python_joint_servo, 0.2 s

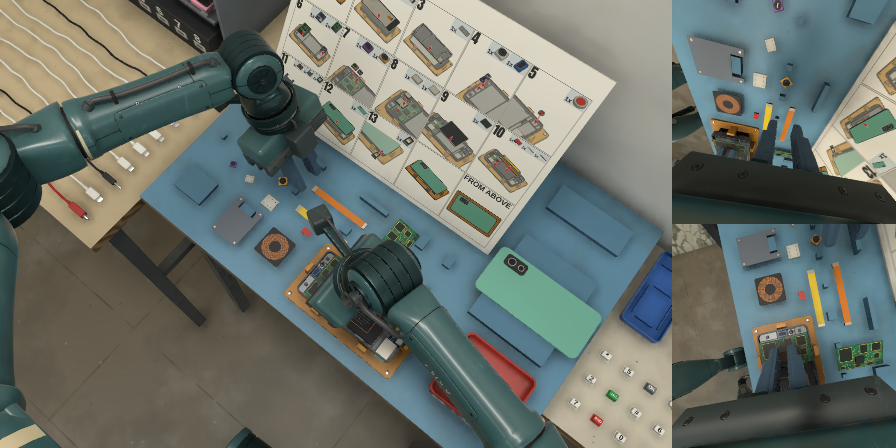R joints 69 -5 -84 73 -108 72 -14, 426 175 46, 0 34 -94, 100 0 1, 11. L joints 70 54 -76 78 98 -78 110, 520 299 63, -1 -34 -94, 100 0 -1, 20. Torso joints 376. Base. Camera 260 39 861, 27 21 -94, 63 -78 1
right.servo_j([1.198, -0.082, -1.458, 1.281, -1.889, 1.255, -0.249])
right.gripper.move(0.011)
left.servo_j([1.215, 0.940, -1.319, 1.354, 1.708, -1.367, 1.916])
left.gripper.move(0.020)
torso.move(0.376)
base.move(0.000, 0.000, 0.000)

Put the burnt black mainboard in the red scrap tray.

right.servo_j([1.203, -0.081, -1.454, 1.284, -1.884, 1.262, -0.247])
right.gripper.move(0.009)
left.gripper.move(0.030)
